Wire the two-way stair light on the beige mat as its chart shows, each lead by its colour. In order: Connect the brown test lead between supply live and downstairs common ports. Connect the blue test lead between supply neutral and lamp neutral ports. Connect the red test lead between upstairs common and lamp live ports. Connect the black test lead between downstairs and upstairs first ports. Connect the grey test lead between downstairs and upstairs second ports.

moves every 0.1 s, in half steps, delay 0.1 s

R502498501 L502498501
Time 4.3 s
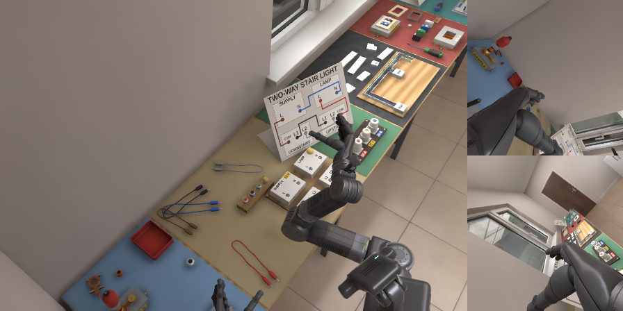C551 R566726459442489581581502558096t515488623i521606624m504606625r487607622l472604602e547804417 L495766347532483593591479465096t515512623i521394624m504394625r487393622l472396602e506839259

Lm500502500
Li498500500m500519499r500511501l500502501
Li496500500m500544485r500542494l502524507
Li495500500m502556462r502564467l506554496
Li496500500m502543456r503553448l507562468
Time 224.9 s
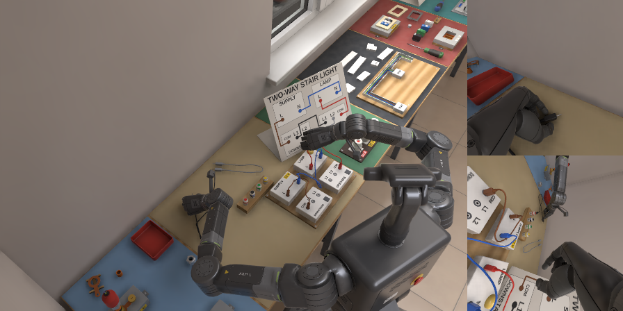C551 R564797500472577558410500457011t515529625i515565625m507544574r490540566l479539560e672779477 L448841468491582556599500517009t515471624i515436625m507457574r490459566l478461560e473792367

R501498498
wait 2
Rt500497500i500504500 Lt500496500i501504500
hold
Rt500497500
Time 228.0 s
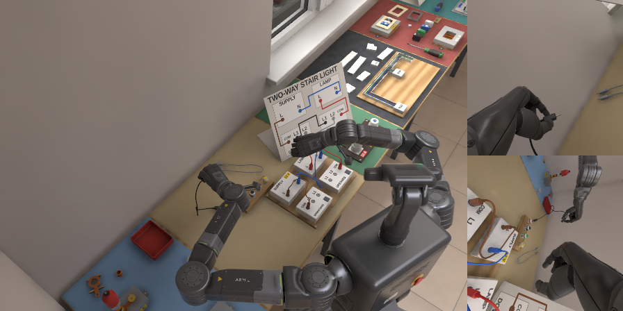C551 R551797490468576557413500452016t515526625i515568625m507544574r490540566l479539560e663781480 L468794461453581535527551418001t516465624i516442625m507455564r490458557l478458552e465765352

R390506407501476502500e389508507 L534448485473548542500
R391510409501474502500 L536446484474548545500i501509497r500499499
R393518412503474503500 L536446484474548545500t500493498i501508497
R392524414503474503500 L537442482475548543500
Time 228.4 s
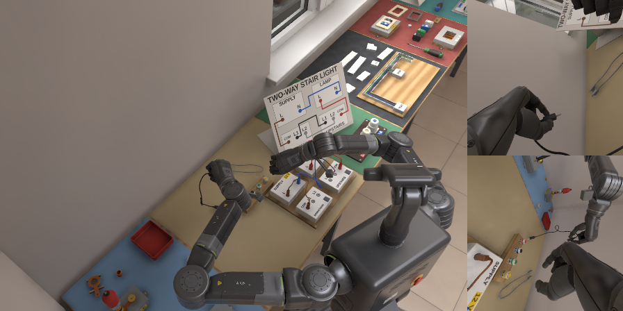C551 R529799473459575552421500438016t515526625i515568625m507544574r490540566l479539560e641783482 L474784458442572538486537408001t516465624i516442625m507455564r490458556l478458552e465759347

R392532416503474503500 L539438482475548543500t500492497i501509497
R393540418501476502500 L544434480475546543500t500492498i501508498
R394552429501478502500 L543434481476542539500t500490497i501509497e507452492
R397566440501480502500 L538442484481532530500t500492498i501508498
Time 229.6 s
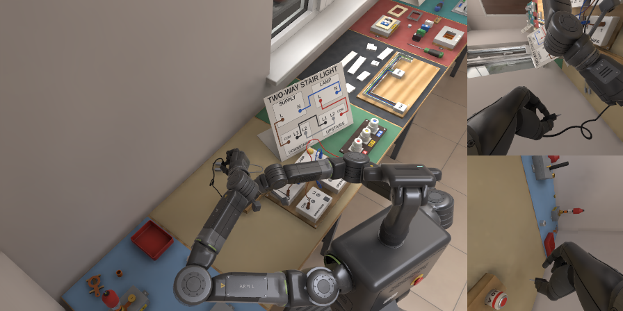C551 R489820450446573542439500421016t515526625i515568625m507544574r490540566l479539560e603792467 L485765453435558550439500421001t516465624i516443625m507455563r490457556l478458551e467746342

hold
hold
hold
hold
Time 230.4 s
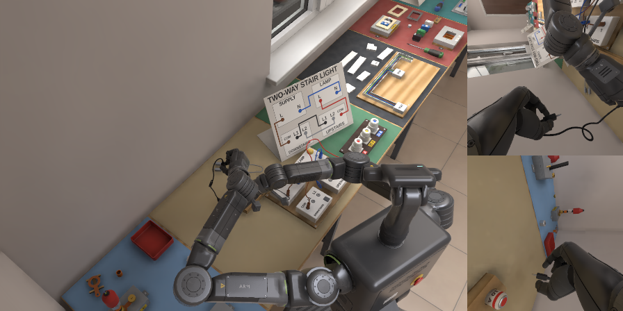C551 R489820450446573542439500421016t515526625i515568625m507544574r490540566l479539560e603792467 L485765453435558550439500421001t516465624i516443625m507455563r490457556l478458551e466746342

hold
hold
hold
hold
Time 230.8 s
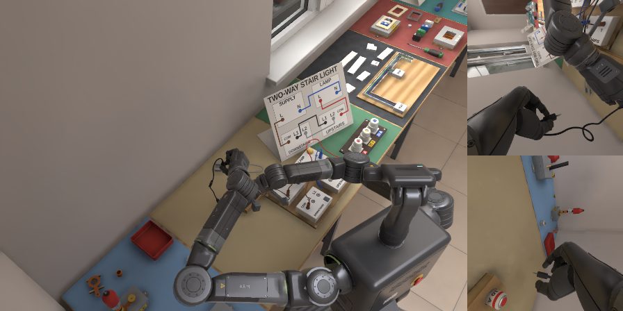C551 R489820450446573542439500421016t515526625i515568625m507544574r490540566l479539560e603792467 L485765453435558550439500421001t516465624i516443625m507455563r490457556l478458551e467746342

hold
hold
hold
hold
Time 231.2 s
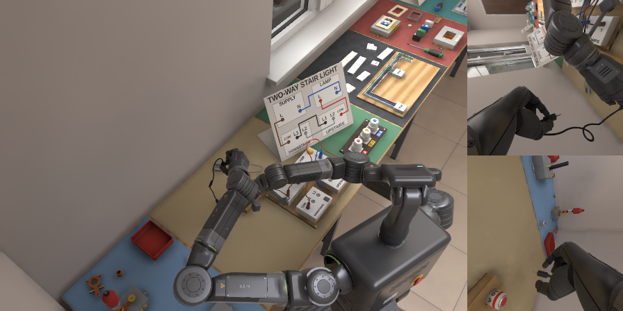C551 R489820450446573542439500421016t515526625i515568625m507544574r490540566l479539560e603792467 L485765453435558550439500421001t516465624i516443625m507455563r490457556l478458551e467746342

hold
hold
hold
R502494499
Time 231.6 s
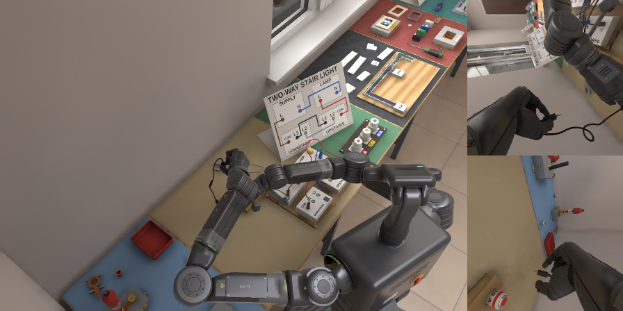C551 R489820450446573542439500421016t515526625i515568625m507544574r490540566l479539560e603792467 L485765453435558550439500421001t516465624i516443625m507455563r490457556l478458551e467746342

R495472494503508497500
R486448490508520494500e462460495
R461444476514536488500e424426475
R445462469519546485500e397402453
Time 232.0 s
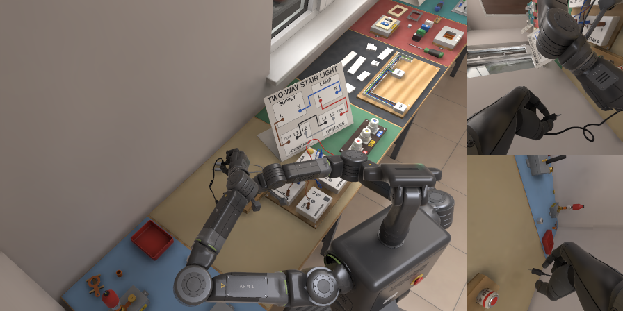C551 R487815449452573548433504426016t515526625i515568625m507544574r490540566l479539560e600789467 L485765453435558550439500421001t516465624i516443625m507455563r490457556l478458551e467746342

R446500471519544487500e406412443
R464534487515532492500e438454450
R485536500507516496500
hold
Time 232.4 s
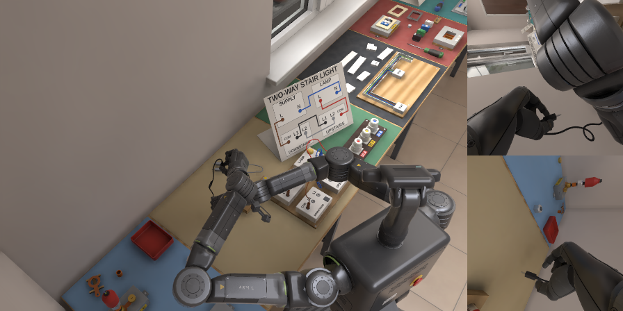C551 R478816446472570566417518446016t515526625i515568625m507544574r490540566l479539560e584774458 L485765453435558550439501421001t516465624i516443625m507455563r490457556l478458551e466746342

hold
R504498499500500500500
hold
R499502502499502502500
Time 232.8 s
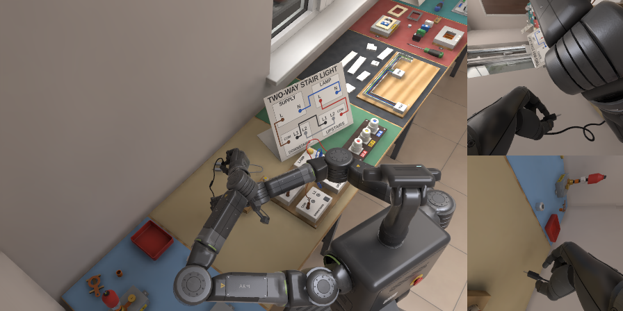C551 R478817446473570566417518447016t515526625i515568625m507544574r490540566l479539560e583774457 L485765453435558550439500421001t516465624i516443625m507455563r490457556l478458551e466746343

R495510509
R494518515499502504500
R493522517499502504500
R495522517499502502500
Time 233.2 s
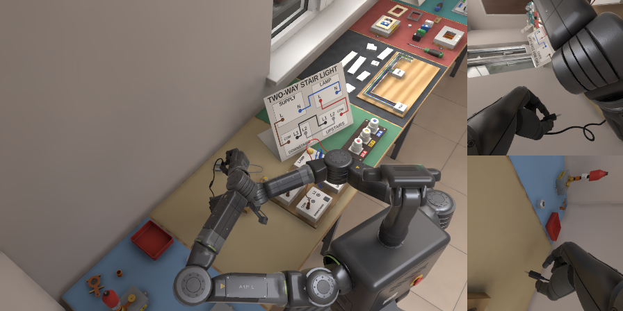C551 R477820448473570566416516448016t515526625i515568625m507544574r490540566l479539560e583776456 L485765453435558550439500421001t516465624i516443625m507455563r490457556l478458551e466746342

R494518519
R495514515
R499508510
R501504504
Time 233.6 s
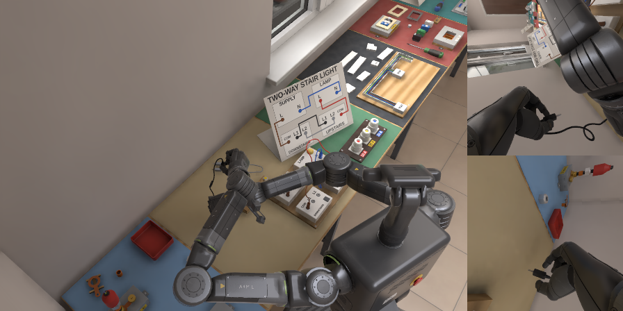C551 R475824452473570566416516449016t515526625i515568625m507544574r490540566l479539560e582778455 L485765453435558550439500421001t516465624i516443625m507455563r490457556l478458551e466746342

hold
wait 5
R504496499
hold
hold
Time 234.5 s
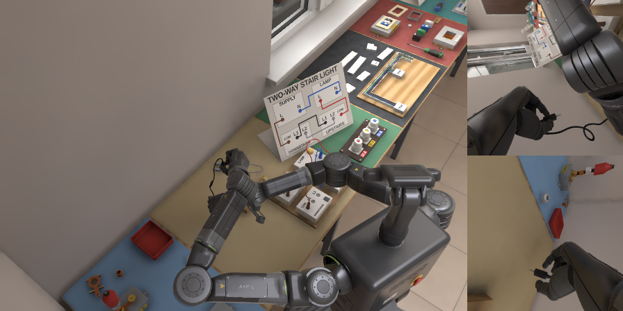C551 R475824452473570566416516449016t515526625i515568625m507544574r490540566l479539560e582778455 L485765453435558550439500421001t516465624i516443625m507455563r490457556l478458551e467746342

hold
Rt500504500i500498500
Rt500507500i500495500
hold
Rt500505500i500495500
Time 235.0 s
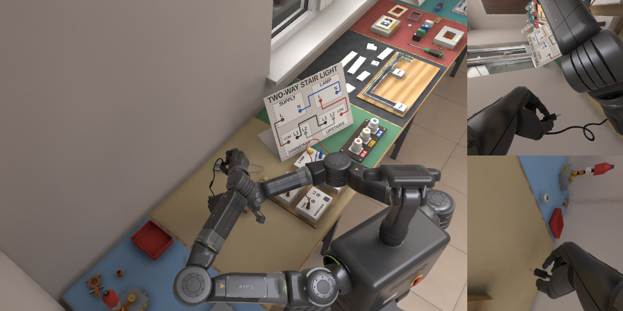C551 R475824452473570566416516449010t515530625i515566625m507544574r490540566l479539560e582778455 L485765453435558550439500421001t516465624i516443625m507455563r490457556l478458551e466746342

Rt500505500i500495500
Rt500505500i500495500
Rt500505500i501495500
hold
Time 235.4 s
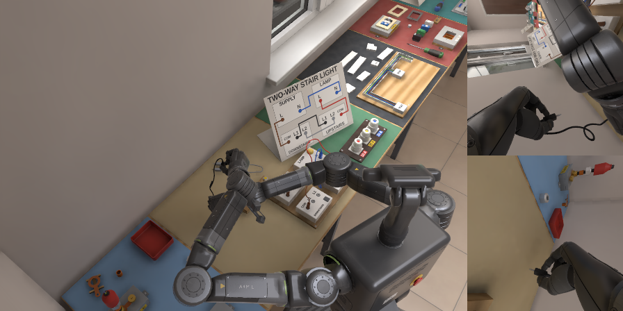C551 R475824452473570566416516449002t515535625i515561626m507544574r490540566l479539560e582778455 L485765453435558550439500421001t516465624i516443625m507455563r490457556l478458551e466746342

Rt501507498i501493498r500500499l500500499
Rt502513495i502487495m500500497r500500497l500500497
Rt502518493i503482493l501500497
Rt502518493i503484493m500500497r500500497
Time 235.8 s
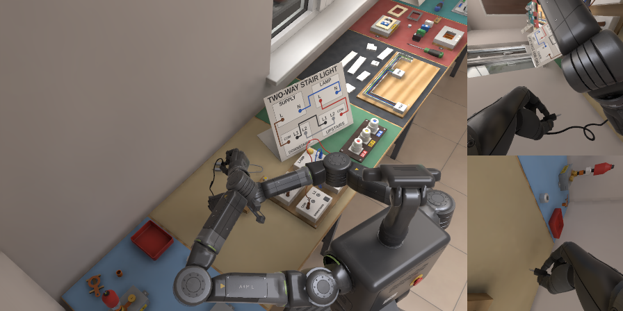C551 R475824452473570566416516449000t515536625i516558625m507544573r490540564l478539558e582778455 L485765453435558550439500421001t516465624i516443625m507455563r490457556l478458551e466746342

Rt502519493i503483494m500500497r500500497l501501497
Rm500500497
Rm500500497r500500497
Ri502483493m500500497r500500497l500500498
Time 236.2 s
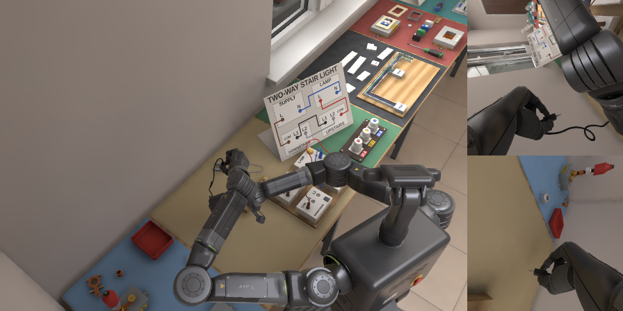C551 R475824452473570566416516449000t515537624i517558626m507544569r490540561l479540555e582778455 L485765453435558550439500421001t516465624i516443625m507455563r490457556l478458551e466746342

hold
R510486501t503518493m500500497r500501497l500500498
R525464505499498502500
R549438512501496504500t504518493m500500497l500501498
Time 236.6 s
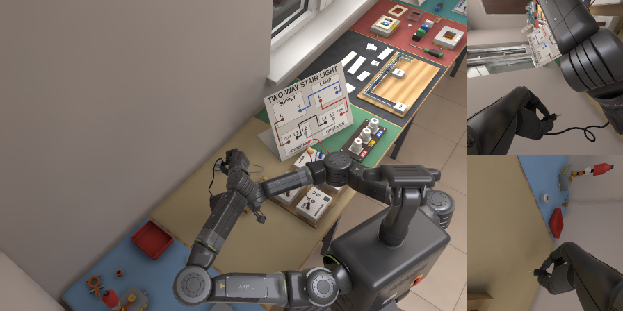C551 R476823452473570566416516449000t514537624i518558625m507544566r490540558l479540553e583778456 L485765453435558550439500421001t516465624i516443625m507455563r490457556l478458551e466746342

R577414521500494506500
R601402526502492507500m500501498r499501499e587454580
R618404531502490507500e605454581
R626416533502488507500e620460575
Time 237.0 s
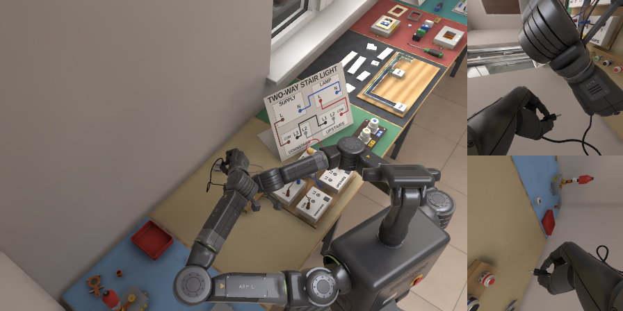C551 R491807456467568566418513445000t515537624i518558625m507544563r490541556l478541551e595772468 L485765453435558550439500421001t516465624i516443625m507455563r490457556l478458551e466746343

R632428535502488509500t504518493r500502499l500501500
R637438537502486509500 L513502500
R642452536502486509500 L537508501
R647464537502484509500 L572518503499500502500
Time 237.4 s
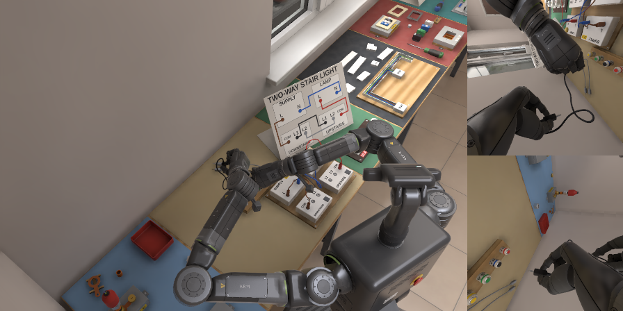C551 R516794463457565563422509438000t515537624i518558626m507545563r490543556l478542551e620767481 L486766453435558550439500421001t516465624i516443625m507455563r490457556l478458551e466746342

R649478538503484509500 L607528505e504480564
R651490541503486509500 L629534507501500502500
R651504541503486509500t505518493 L638540506501500502500t501491497
R647520539502486509500 L640542506t501489497i501510497
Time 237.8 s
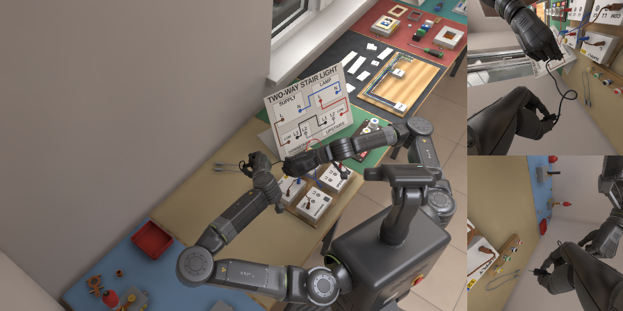C551 R544790470447560560428505431000t515537624i518558626m507545563r490543556l478542551e654766484 L507771454435557550439500421001t516465624i516443625m507455563r490457556l478458551e467743354

R643534538502486509500 L642544507499500502500t500487496i502512496e551480651
R633546535502488509500 L640546506501500502500t500486495i503514495e568482656
R619556533502490509500 L630546505t500484494i503517494
R604566529500490506500 L620548504501500502500t501482494i503518493
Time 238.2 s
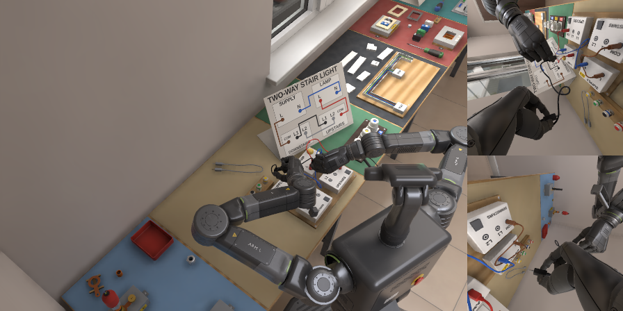C551 R570797477438556555435502424000t516537624i518558626m507545563r490543556l478542551e688767471 L534780456434555551439499421000t516464624i517442626m507455563r490457556l478458551e476740382

R587578524501492504500 L615552505
R575590520503492503500 L613560506499500502500t500488496i502513495
R556588515503494503500e526506470 L607572505499500502500t500492497i502509497e613538604
R535574510e513512483 L598588502e612550587
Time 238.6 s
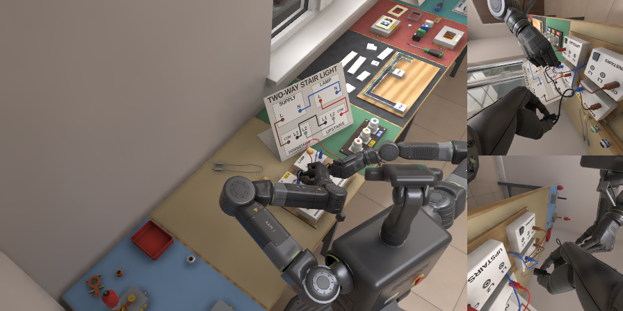C551 R587813481433553552439500421000t516537624i518558626m507545563r490543556l478542551e704768457 L556791457433554550439499420000t516464624i516442626m507455563r490457556l478458551e495744407

R515550505 L573604499501502502500i501509497e589582564
R504532499 L547616497e549622538
R501516498 L521608494e524636511
R497506497 L506584495e506616495
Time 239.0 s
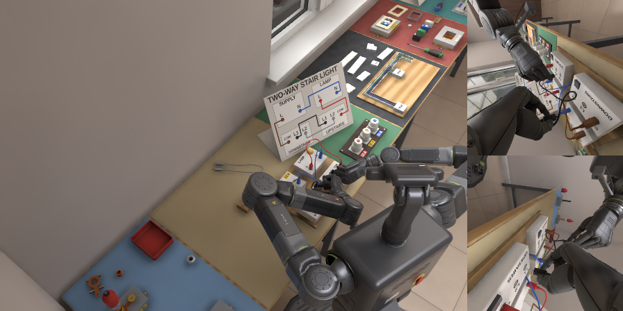C551 R591822483432553552439500420000t516537624i518558626m507545563r490543556l478542551e706770455 L570812458432553551439498421001t516465624i516442626m507455563r490457556l478458551e512759420

L501552498t500491498e498572491
L501532498e502540494
L501516498
Lm500500501
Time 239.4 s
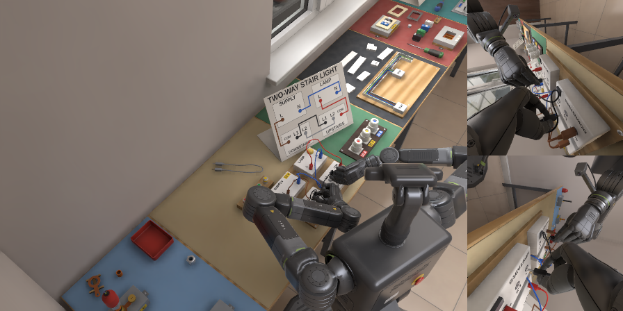C551 R591823482432553552439500420000t516537624i518558626m507545563r490543556l478542551e705770455 L570822457432553551439498421001t516465625i516442626m507455563r490457556l478458551e512775420

Rt505518493
hold
hold
hold
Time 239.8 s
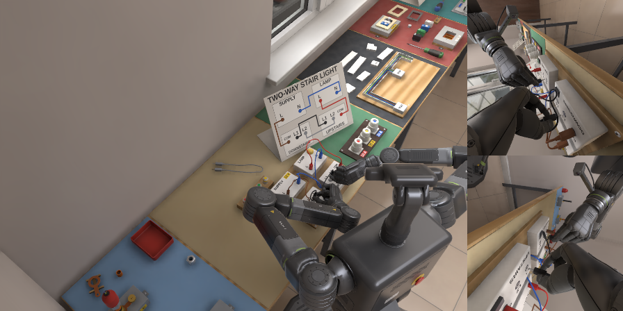C551 R591823482432553552439500420000t518537624i518558626m507545563r490543556l478542551e705770456 L570823457432553551439498421001t516465625i516442626m507455563r490457556l478458551e512776419

hold
R494498498 L497498497
hold
hold
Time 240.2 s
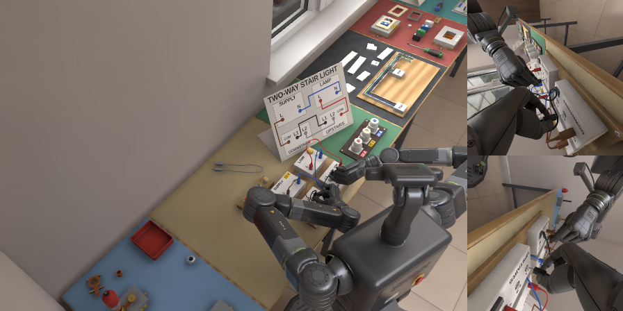C551 R590823482432553552439500420000t519537624i518558625m507545563r490543556l478542551e705770456 L570823457432553551439498421001t516465625i516442626m507455563r490457556l478458551e512776419

Rt501518493
hold
hold
R496498499502500499500
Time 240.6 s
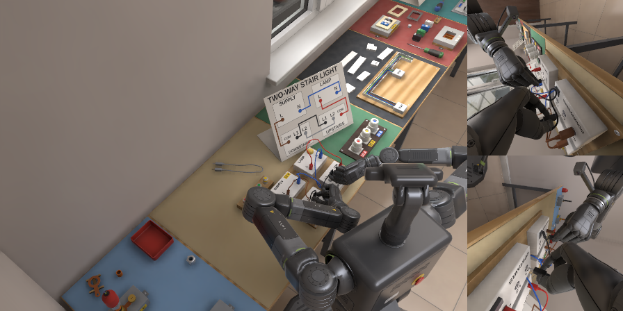C551 R590823482432553552439500420000t518537624i518558626m507545563r490543556l478542551e705771456 L570823457432553551439498421001t516465625i516442626m507455563r490457556l478458551e512776419

R494498500506500495500 L498500499
R494500500 L498502499501498496500
R496502499 L496506499503498490500
R499504498
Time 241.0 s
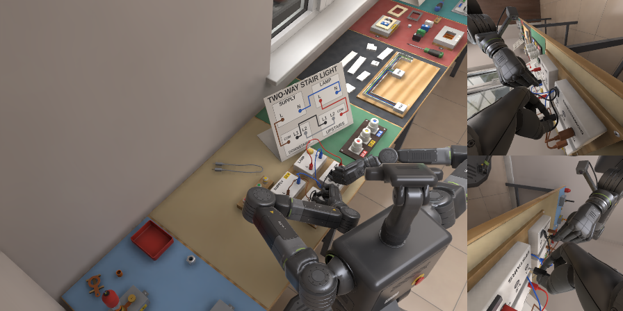C551 R590823483433553553439503420000t518537624i518558626m507545563r490543556l478542551e705771457 L570823457433554551439499420001t516465625i516442626m507455563r490457556l478458551e511776419

R499504498 L496504499
R499504498 L499504498
R501504498 L499506498
R501506498 L501506498
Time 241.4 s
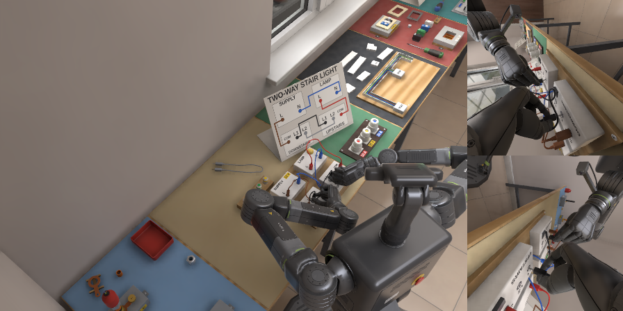C551 R590825483433553553439503420000t518537624i518558626m507545563r490543556l478542551e704771457 L570824457434555551440502420001t516465625i516442626m507455563r490457556l478458551e510778418

R499510498 L501506498
R498516499 L499506498
R498520499 L498506499
R498516499
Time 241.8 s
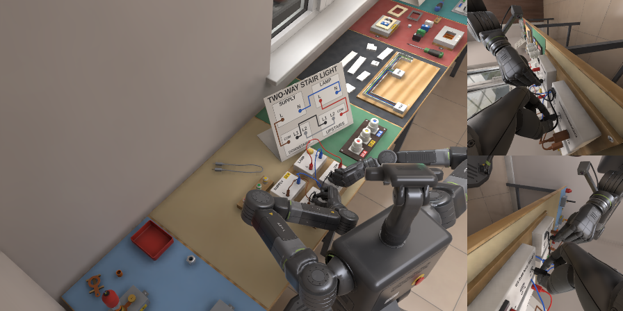C551 R590827483433552553439503420000t516537624i517558625m507545563r490543556l478542551e704772457 L570825457434555551439502420001t515465625i516442626m507455563r490457556l478458551e511778418

L498504501t502489497i502511497
Lt502487496i502512496m500500499
Rt506517494 L496502501498500499500t502485495i502514495
Lt503484494i503517494
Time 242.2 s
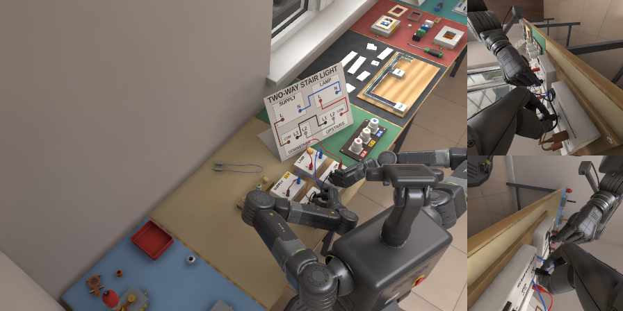C551 R590827482433552553439503421000t515537624i517558625m507545563r490543556l478542551e704772457 L570826457434555551439502420000t515464624i516442626m507455563r490457556l478458551e511779418

L496502501t503482494i503518493
Lt503482493i504519492
L493504502498500493500
L491506502497500489500
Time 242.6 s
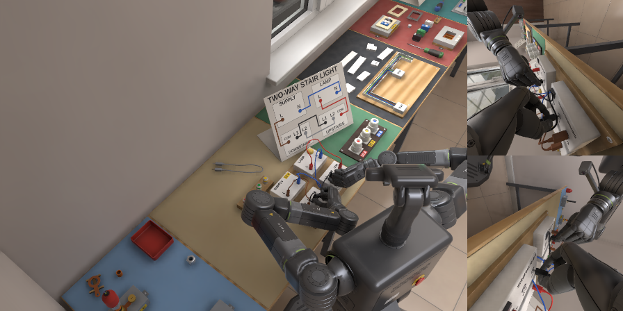C551 R590827482433552553439503421000t515537624i517558625m507545563r490543556l478542551e704772457 L570826457435556551439502421000t515463624i518442626m507455563r490457556l478458551e510779418

Rt507518494 L492512500
L492516498
L494516498498500499500
Lt506484494i499519492
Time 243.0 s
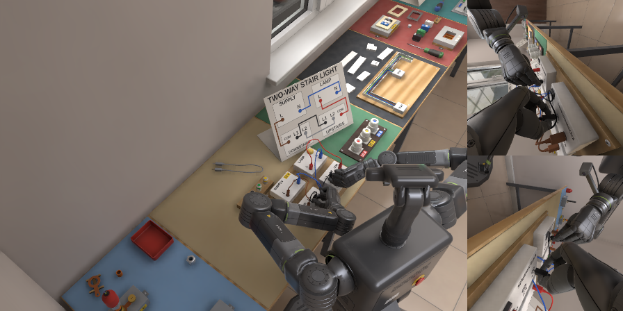C551 R590827482433552553439503421000t515537624i517558625m507545563r490543556l478542551e704772457 L570827457438559551439505421000t513462624i520442626m507455563r490457556l478458551e508780417

L494508500
Lt508483494
hold
hold
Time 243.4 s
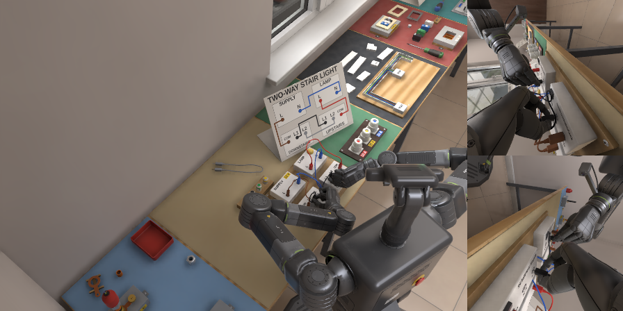C551 R590827482433552553439503421000t515537624i517558625m507545563r490543556l478542551e704772457 L570827457438559551439505421000t513463624i517442626m507455563r490457556l478458551e508780417

R494504500486500483500t505511496i501490496 L493504502488500486500t506489497i501511497
R493500502474500469500t501502500i500498500 L491500503476500474500t501498500i500502500e459492477
R491496503466500459500t500499500i500501500 L488496505467500463500t500501500i500499500e445488467
R491494503464500454500t500499500i500502500 L488492507464500458500t500501500i501499500e442488462
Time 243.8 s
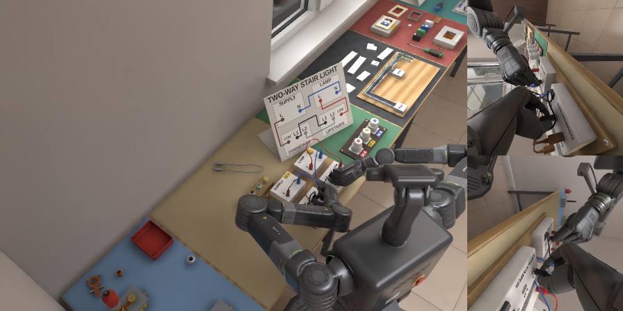C551 R590827482440565547440502420002t515535625i517558625m507545563r490543556l478542551e702771459 L570828457444570545439503420001t513464624i516441626m507455562r490457556l478458551e505780415

R490486505462502451500t500499500i500502500 L488486507465502456500t500502499i500499499e442490458
R492480506462502451500t501499500i500503500 L490480505465502456500t500502499i500498499e445490459
R493476504462502451500t500495499i499505500m500499503r500498502l500499502 L491476503465502456500t501505500i499495499m500501503r500501502l500501502e453488461
R493476502462502451500i499503500m500499506r500499505 L493474504465500456500r500501504l500501503
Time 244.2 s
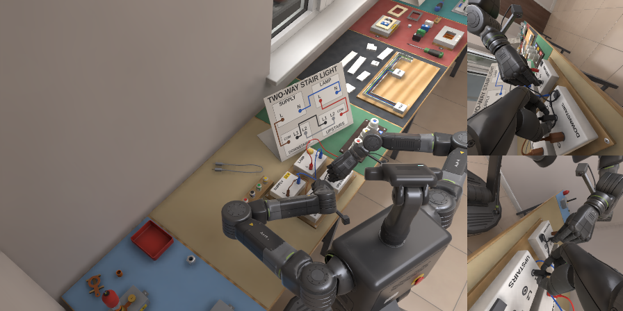C551 R589826483464589528440501420005t515533625i517561625m507545563r490543556l478542551e692770468 L569826458468591526439501420004t513466623i517439625m507455563r490457556l478458551e494777407

R491474503462502451500m500500506r500497505l501498506 L491474503465500456500t502504501i499497500m499500507r500503505l501503504
R491472503462502453500t500499500i499501500m500501507r500499506l501499503 L490472505465500456500m499500506r500501506l501501505
R493476502471500464500m499500505r500500504l501497504 L493476504474500467500
R496486499485500481500r500501504l501499503 L498486501487500481500i499501500m500499503r500500504l500500503
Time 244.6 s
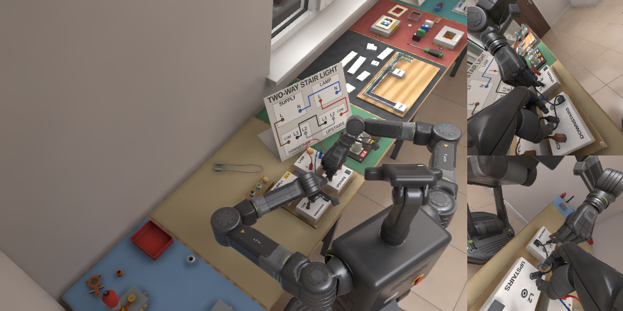C551 R589822483495600504439500421010t515529624i516564625m507544570r490540562l479540556e677768477 L568822458495600503440500420010t515471624i516435625m506456569r490460562l479461556e487776400

Ri499500500m500500502r500500502 Lm500500502
Rm500500502r500500502 Lm500500502r500500502l500500502
Rr500499501l500500501 Lm500500502
Rl500500501 Lm500500502r500500501
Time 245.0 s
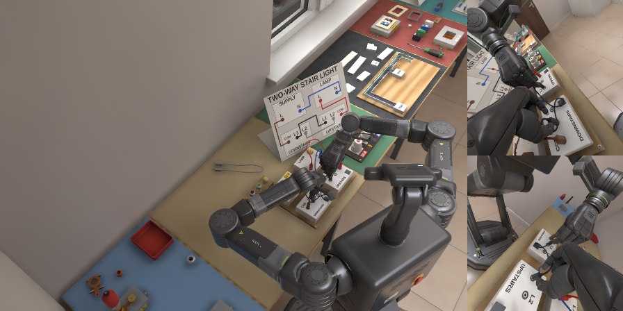C551 R589821483500600500439499421010t515529624i515564625m506544573r490541565l479539559e673767479 L569821458500600500439500420010t515471625i515435625m506456572r490460565l478461559e486776399

L497500497m500500502
hold
L499500496
hold
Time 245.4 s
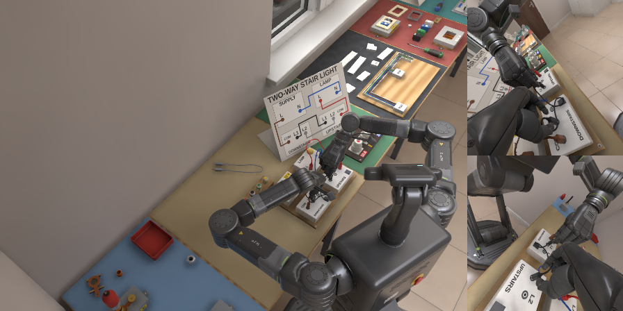C551 R589821483500600500439500421010t515529624i515564625m506544574r490540566l479539559e673767479 L568821458500600500440500420010t515471625i515436625m506456574r490460566l478461559e485776399

hold
hold
L501510496502484513500
L503522497505466525500
L509528497507456533500
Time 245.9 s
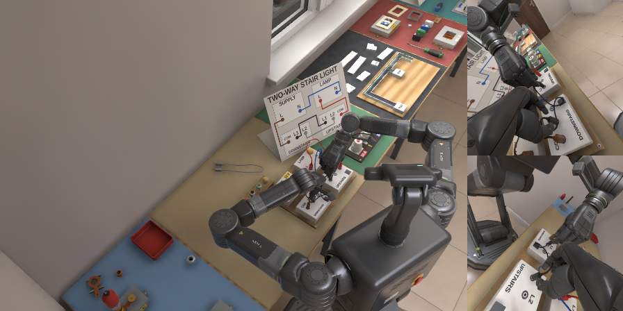C551 R589821483500600500439500421010t515529624i515564625m506544574r490540566l479539559e673767479 L568822458498600500442499419010t515471625i515436625m506456574r490460566l478461559e486776400

L511530499506456535500
L509528497505464531500
L507528496503472524500
L506524495502484515500
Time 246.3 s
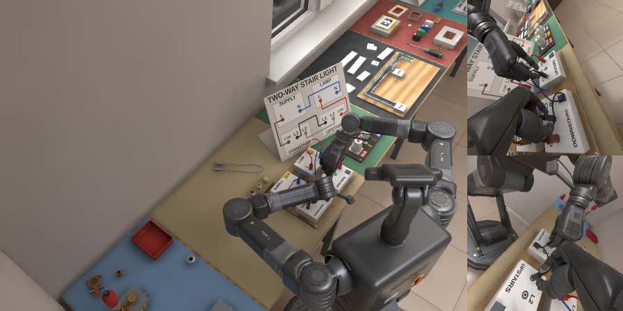C551 R589821483499600500439500421010t515529624i515564625m506544574r490540566l479539559e673767479 L569827458476597501468493406009t515471625i515436625m506457571r490460566l478461559e497776410

L504518493m500499504
L508512488498498501500
L511510484497500497500m500500506e505502504
L514508481498500493500m499500507
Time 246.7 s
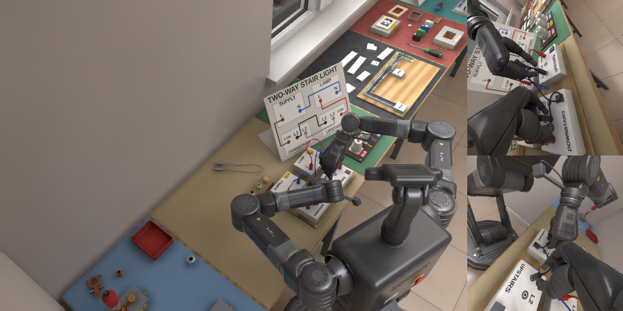C551 R589821483500600500439500421010t515529624i515564625m506544574r490540566l479539559e673767479 L570829458470595500476492403009t515471625i515436625m507457570r490460566l478461559e501777413

R501498498 L513508477499502489500m499500507
L508496481501504488500m500499502
L502490486501508488500m500500499r500500501
L495482494500514485500r500501500
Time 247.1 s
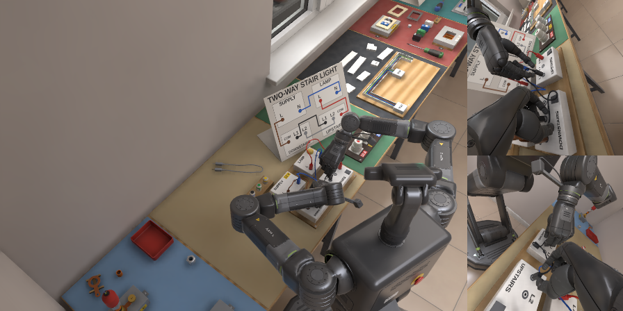C551 R589821483500600500439499421010t515529624i515564625m506544574r490540566l479539559e673767479 L572830455476597500475494403010t515471625i515436625m506457577r490459566l478461559e500778412

L491476502499520481500m500500498
L483470508498530479500
L480468513496540478500
L477470514496544480500
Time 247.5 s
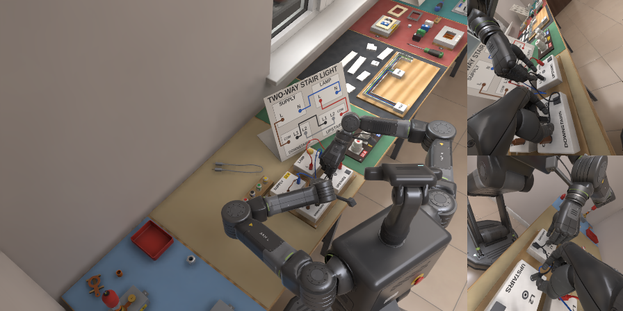C551 R589821483499600500439500421010t515529624i515564625m506544574r490540566l479539559e673767479 L571826456487599502462496408009t515471625i515436625m506456574r490460566l478461559e493778406

L480474511496540480500
L488482507496524486500
L494490500498510493500
hold
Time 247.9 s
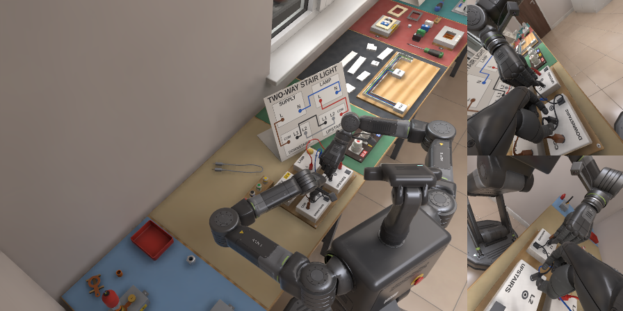C551 R589821483500600500439500421010t515529624i515564625m506544574r490540566l479539559e673767479 L568821458499600500440500420010t515471625i515436625m506456574r490460566l478461559e486776399

L499498498
hold
Rt500505500i501495500 Lt500494500i500504500
R498498499 L498498499
Ri501495500 Li501505500
